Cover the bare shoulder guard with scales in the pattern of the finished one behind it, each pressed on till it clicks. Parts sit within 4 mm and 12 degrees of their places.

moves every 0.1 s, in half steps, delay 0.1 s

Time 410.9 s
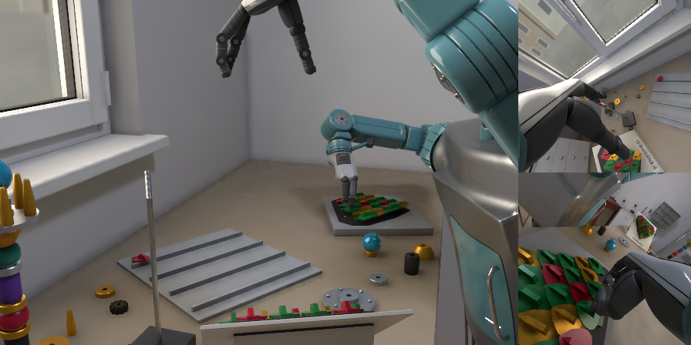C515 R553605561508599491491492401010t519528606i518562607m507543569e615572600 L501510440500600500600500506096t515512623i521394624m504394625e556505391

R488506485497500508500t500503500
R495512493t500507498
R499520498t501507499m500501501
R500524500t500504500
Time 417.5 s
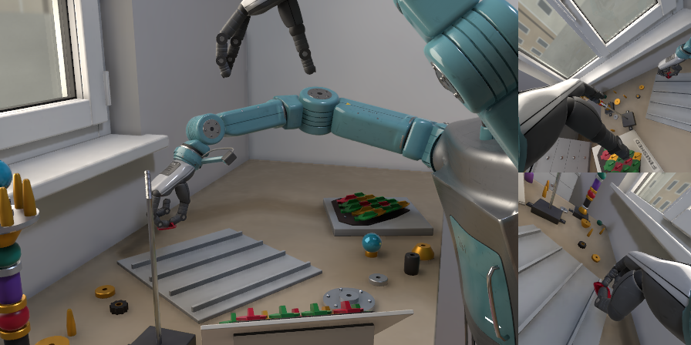C515 R453595506497599490425491434000t517536606i519553608m507544566e532544560 L501510440500600500600500506096t515512623i521394624m504394625e556505391

R599500545500478496500
R601500545500478496500
R598500544501478497500m500501499
R599500545501476497500
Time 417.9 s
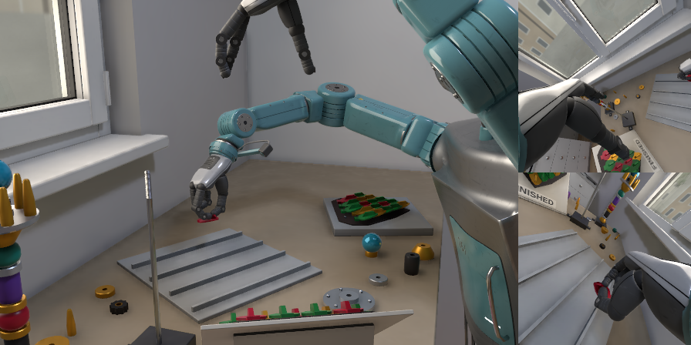C515 R474594515500599490435492424000t517536606i519553608m507544563e545543578 L501510440500600500600500506096t515512623i521394624m504394625e556505391

R599500545500476496500e568516560
R599502545499476496500e573518556
R598500544499476496500e573522549
R600500543500474496500
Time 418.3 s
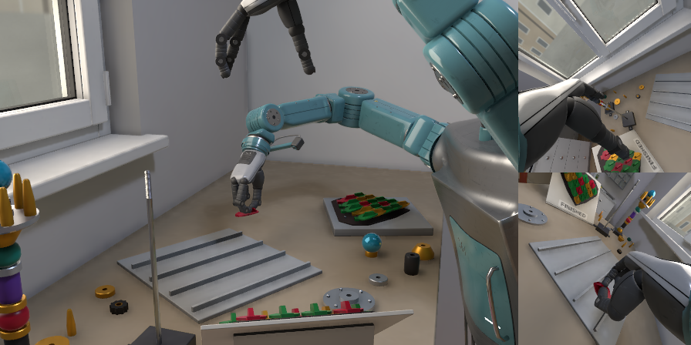C515 R494594524503599490449493414000t517536606i519553608m507545563e559546591 L501510440500600500600500506096t515512623i521394624m504394625e556505391

R600500543501474497500
R599502545501476497500
R597500546500478496500
R599500545500478496500
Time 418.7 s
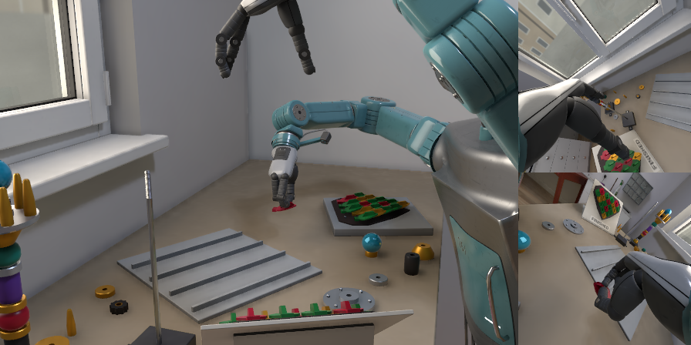C515 R515594533505599491464494407000t517536606i519553608m507545563e575553599 L501510440500600500600500506096t515512623i521394624m504394625e556505391

R599500545501478497500
R599500545501478497500
R599500545500480496500e582552503
R599502545500482496500
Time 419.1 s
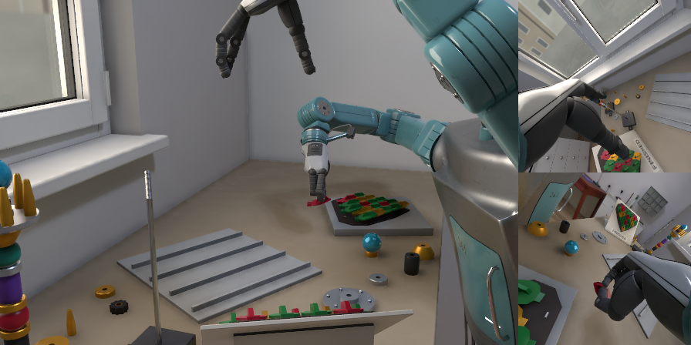C515 R536594543508599493478494403000t517536606i519553608m507545563e593562603 L501510440500600500600500506096t515512623i521394624m504394625e556505391

R593506541501484497500
R581510537501486497500
R560516528501490497500
R534526517
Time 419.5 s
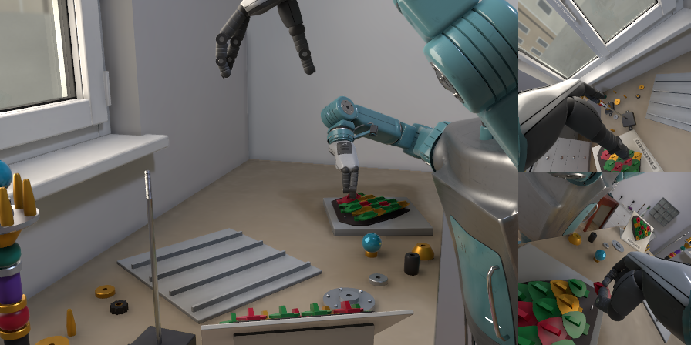C515 R554595550509599494489495401000t517536606i519553608m507545563e609573602 L501510440500600500600500506096t515512623i521394624m504394625e556505391

R514526508501498497500
hold
hold
hold
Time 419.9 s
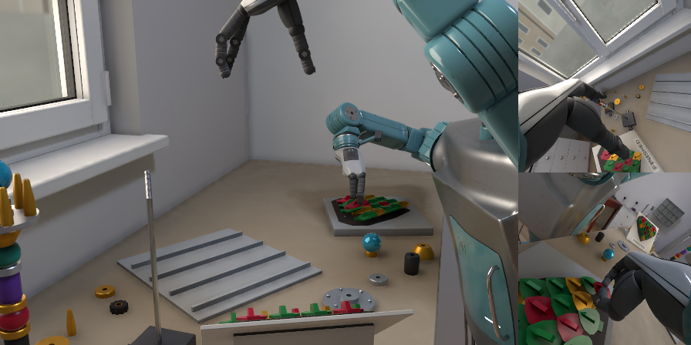C515 R557599552510599494490495401000t517536606i519553608m507545563e614575600 L501510440500600500600500506096t515512623i521394624m504394625e556505391

R497512503
R496522506
R497522503e501508497
R498516501
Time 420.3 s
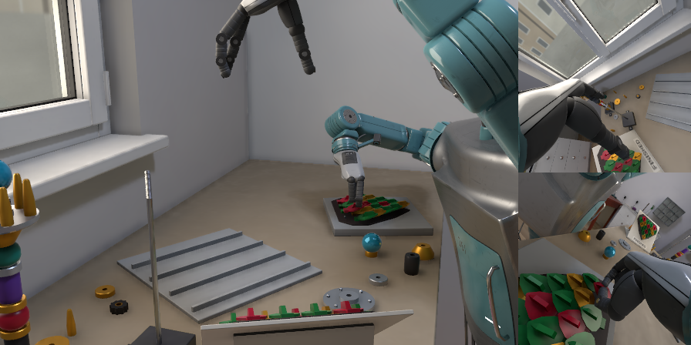C515 R556602553511599494490495401000t517536606i519553608m507545563e615575600 L501510440500600500600500506096t515512623i521394624m504394625e556505391

R500512500
R500510500
R500508500
R500508500
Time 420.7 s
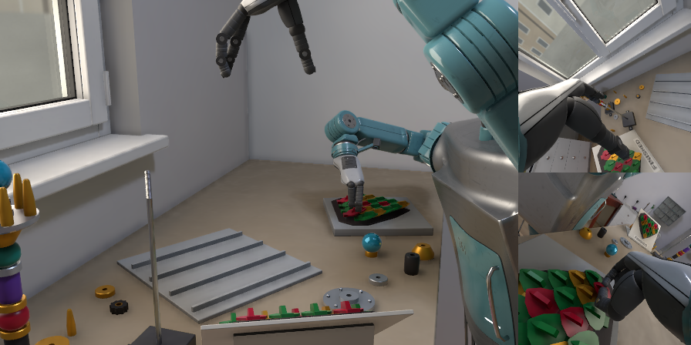C515 R556605553510599494490495401000t517536606i519553608m507545563e615576600 L501510440500600500600500506096t515512623i521394624m504394625e556505391

hold
hold
hold
R500502500t501503499i501497498
Rt499500500i500499500
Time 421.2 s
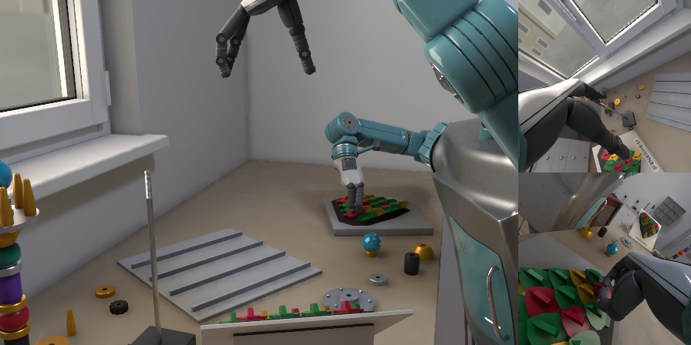C515 R556605553510599494490495401000t517536606i519553608m507545563e615576600 L501510440500600500600500506096t515512623i521394624m504394625e556505391

Rt500499500i500501500
Rt500498500i500502500
Rt500497500i499503500
R498500501t500496501i499503500
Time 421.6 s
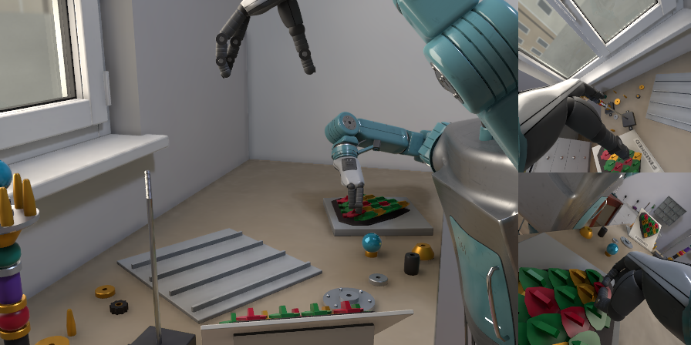C515 R556605553510599494490495401000t517536606i519554608m507545563e615576600 L501510440500600500600500506096t515512623i521394624m504394625e556505391

R490498502496498501500t500492501i499508500m500499504
R479496502495498504500t500491501m500499506
R468498495494498507500t499491502m500500506
R465502486494500507500t499493502i500501500m499500506
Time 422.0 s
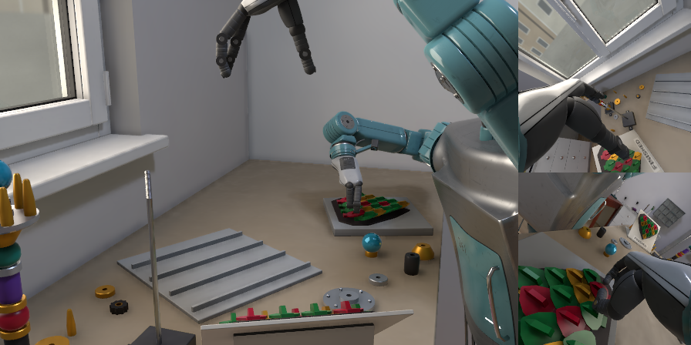C515 R554605552509599493491494401006t518531605i518561608m507544566e614575600 L501510440500600500600500506096t515512623i521394624m504394625e556505391

R474504482494498507500t500498501m499500505
R488506485493498505500t500504500m500499504
R497512493t500506499m500500502
R499520498
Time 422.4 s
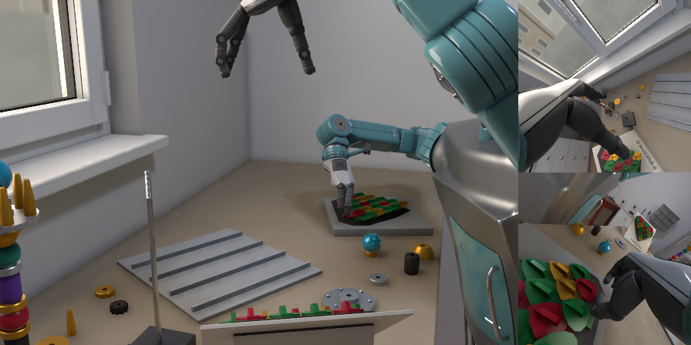C515 R549606549505599489492490401012t518526607i518562608m506544573e610574601 L501510440500600500600500506096t515512623i521394624m504394625e556505391

R500524500m500500501
R501528502t500502500e507512497
R500530500500500500500t500501501e507512497
R499532498
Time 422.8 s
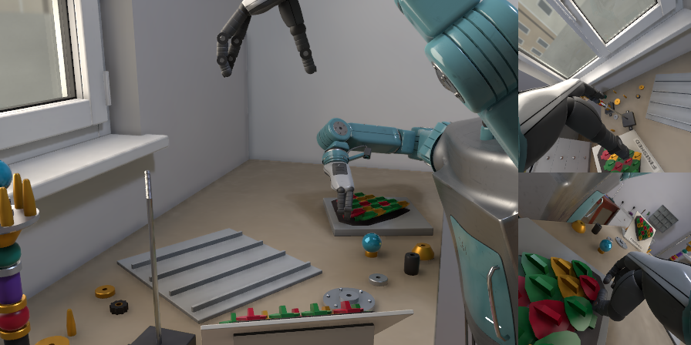C515 R549608550504599489492489401006t517532603i518562608m506543574e611574601 L502510440500600500600500506096t515512623i521394624m504394625e556505391

R500530496t500499505
Rt499497506
Rt499496508
hold
Rt498495509
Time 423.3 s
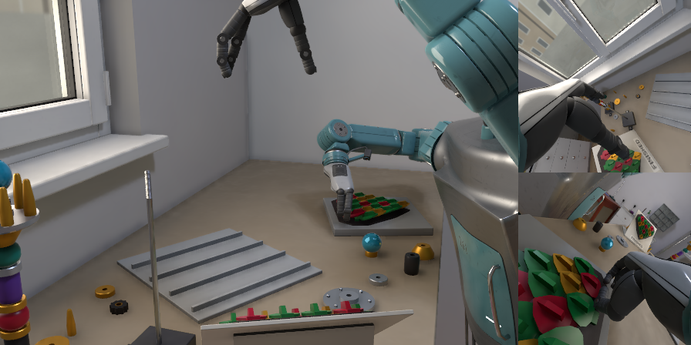C515 R549609550504599490492490401003t518535601i518562608m506543574e611575601 L502510440500600500600500506096t515512623i521394624m504394625e556505391

R502514493t498487510i499506499
R502490493t497480510i499512499
R501460497t494472510i498516501
R500428506t494470510i498517510
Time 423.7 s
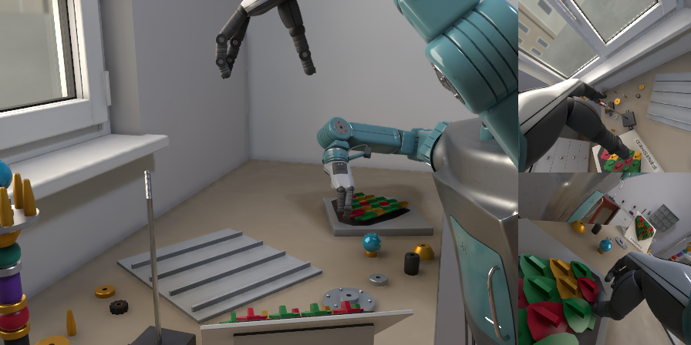C515 R549606549504599490492490401018t516524609i517570607m506543574e610575601 L501511439500600500600500506096t515512623i521394624m504394625e556505391

R505408519t498485507i499510509e484492504
R511410539t500498504i499507507e493496503
R516430564t502505501e504496500
R522456586e516500498
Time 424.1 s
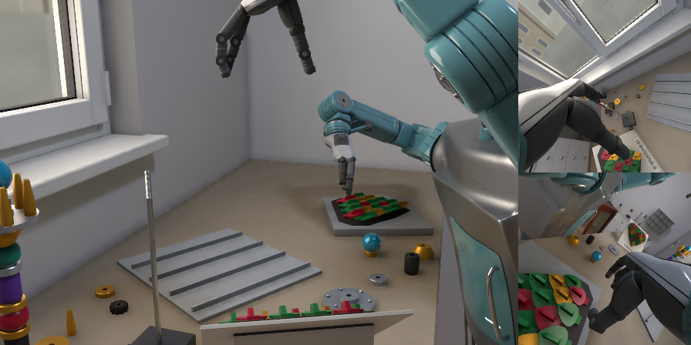C515 R550589555504599489492489401045t513504618i515585617m506543574e608573602 L501510440500600500600500506096t515512623i521394624m504394625e556505391

R525480593t502503500e525498497
R524496589t501501500e525494497
R520500574e521488498
R515502554e517484500
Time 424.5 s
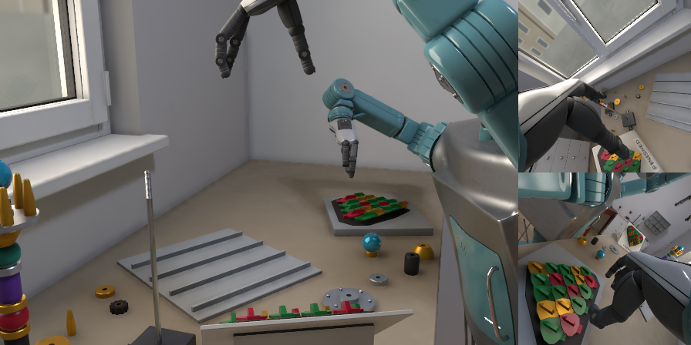C515 R555585573504599488492488401041t515508618i515586618m506543574e612573601 L501510440500600500600500506096t515512623i521394624m504394625e556505391

R508502533e511488500
hold
R501500504
hold
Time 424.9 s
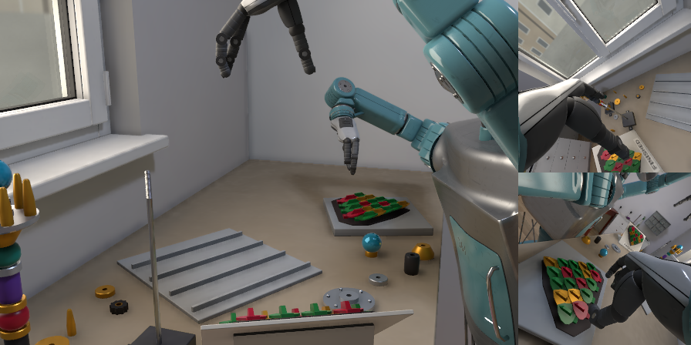C515 R557585579505599488492489401041t515508617i515586618m506543574e615570601 L501510440500600500600500506096t515512623i521394624m504394625e556505391

hold
hold
hold
hold
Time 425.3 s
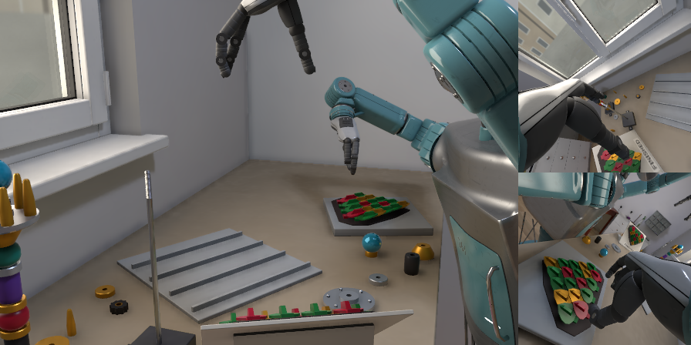C515 R557585579505599489492489401041t515508617i515586618m506543574e615570601 L501510440500600500600500506096t515512623i521394624m504394625e556505391

hold
hold
hold
hold
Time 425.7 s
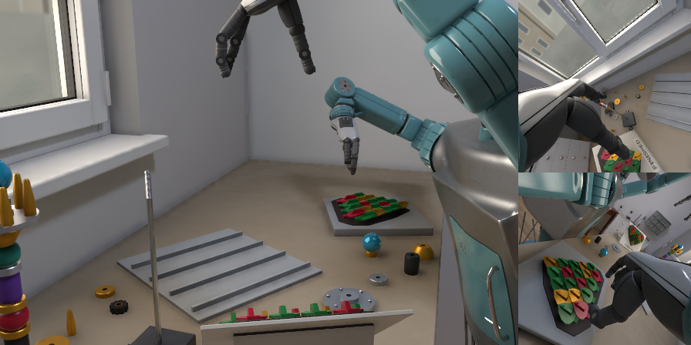C515 R557585579505599489492489401041t515508617i515586618m506543574e615570601 L501510440500600500600500506096t515512623i521394624m504394625e556505391

done
